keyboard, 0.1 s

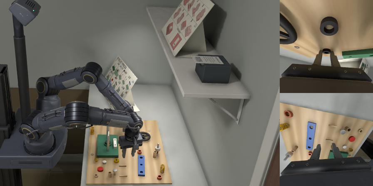R 24 1080 1377, -6 98 16, -94 0 -35, 38. L 59 1164 1795, 28 74 61, -91 0 42, 26. Base. Camera 1190, 4 47 88, 100 -8 0

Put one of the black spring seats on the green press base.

L> r5 x4
